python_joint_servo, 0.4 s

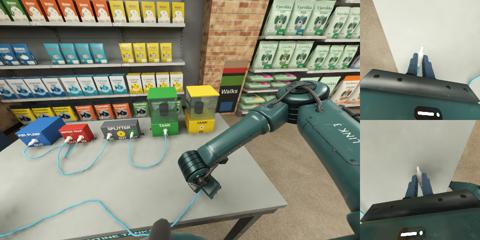R joints 100 22 -120 127 -105 88 -14, 338 -143 41, 21 -37 -91, -87 -50 0, 13. L joints 107 104 -116 104 60 -71 68, 338 627 66, 20 38 -90, 88 -48 -1, 13. Torso joints 399. Base. Camera 117 -11 495, 82 -11 -56, -13 -99 0
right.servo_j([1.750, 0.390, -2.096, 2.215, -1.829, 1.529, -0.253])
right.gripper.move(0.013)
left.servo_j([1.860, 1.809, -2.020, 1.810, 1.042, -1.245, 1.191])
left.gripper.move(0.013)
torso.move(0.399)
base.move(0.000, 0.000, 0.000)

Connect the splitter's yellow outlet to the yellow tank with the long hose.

right.servo_j([1.808, 0.482, -2.135, 2.141, -1.920, 1.426, -0.623])
right.gripper.move(0.000)
left.servo_j([1.893, 1.652, -2.070, 1.949, 1.056, -1.265, 1.252])
left.gripper.move(0.000)
torso.move(0.400)
